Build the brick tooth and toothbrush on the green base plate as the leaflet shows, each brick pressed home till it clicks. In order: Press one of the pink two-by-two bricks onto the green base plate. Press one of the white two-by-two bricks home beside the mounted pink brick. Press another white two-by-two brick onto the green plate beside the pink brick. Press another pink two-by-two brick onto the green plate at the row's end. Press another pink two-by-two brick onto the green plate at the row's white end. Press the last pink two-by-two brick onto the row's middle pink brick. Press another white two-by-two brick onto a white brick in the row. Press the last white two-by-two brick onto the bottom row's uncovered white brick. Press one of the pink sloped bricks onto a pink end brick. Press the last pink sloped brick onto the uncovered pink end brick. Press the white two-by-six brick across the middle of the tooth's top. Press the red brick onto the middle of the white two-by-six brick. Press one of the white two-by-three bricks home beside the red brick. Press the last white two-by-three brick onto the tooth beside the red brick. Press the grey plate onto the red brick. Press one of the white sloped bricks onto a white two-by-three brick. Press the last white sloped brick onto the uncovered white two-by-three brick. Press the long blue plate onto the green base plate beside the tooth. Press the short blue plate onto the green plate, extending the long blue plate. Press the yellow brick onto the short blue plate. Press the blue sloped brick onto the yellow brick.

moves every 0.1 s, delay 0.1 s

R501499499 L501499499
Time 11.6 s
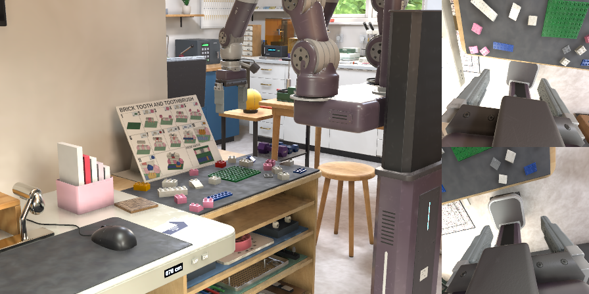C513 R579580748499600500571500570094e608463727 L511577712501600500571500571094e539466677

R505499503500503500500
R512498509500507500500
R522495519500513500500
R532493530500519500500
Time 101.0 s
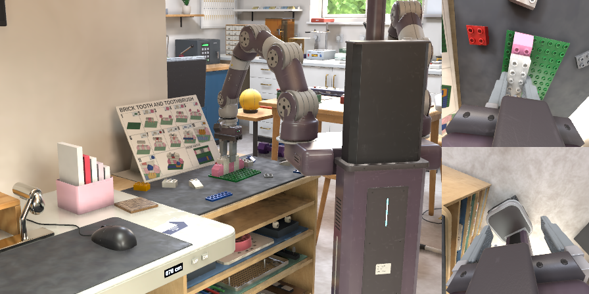C513 R656618775500600500598500482094e656501738 L510635774500600500579500439031e532520741

hold
hold
L500500499500500500512
hold
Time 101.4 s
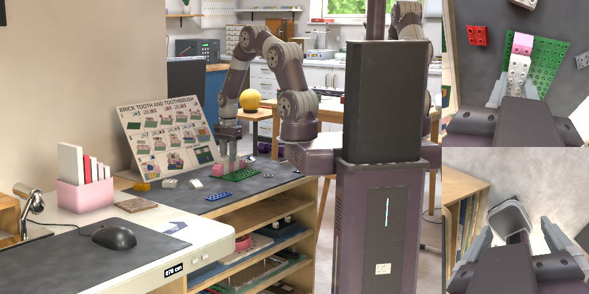C513 R656618775500600500598500482094e656501738 L510635774500600500579499439031e532520741

hold
hold
L501497499
L501492499
L500485500
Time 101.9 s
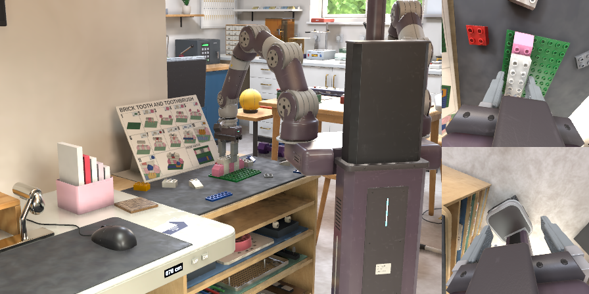C513 R656618775500600500598500482094e656501738 L510635774500600500579499439043e532520741

L498478506500499500500
L496474514500498500505
L493482527500496500500
L489494539500495500500
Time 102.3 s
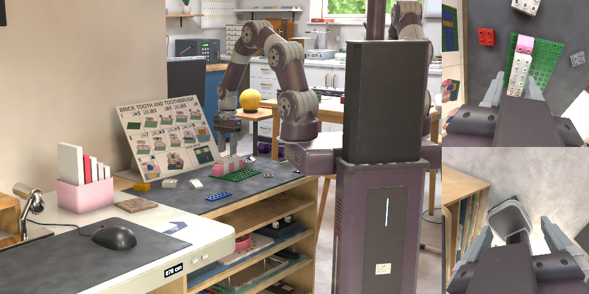C513 R656618775500600500598500482094e656501738 L509626777500600500580500440048e534516739

L488507542500495500500
L489516538501495500500
L493523526501496501500
L497525514
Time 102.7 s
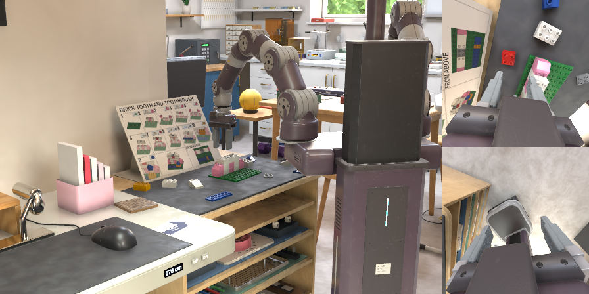C513 R656618775500600500598500482094e656501738 L504628794501600499584499446048e531525749

L499519505
L500512501
L500505499501500500500
L500501499
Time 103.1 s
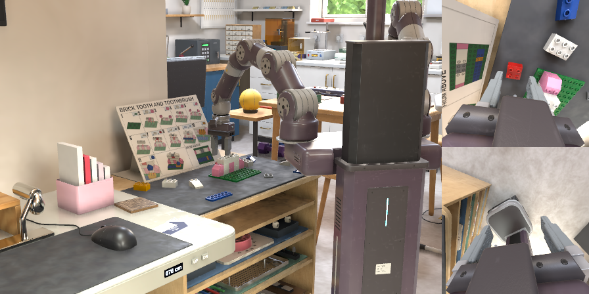C513 R656618775500600500598500482094e656501738 L503636798500600499585500448048e529533753

hold
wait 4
L501499498
hold
hold
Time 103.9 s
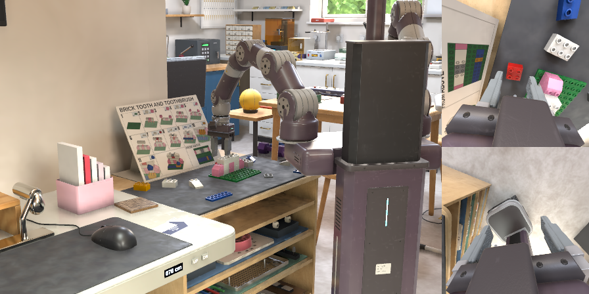C513 R656618775500600500598500482094e656501738 L503637798500600500585500448048e529533753

hold
L499505501500499500500
L498511502
L499516501
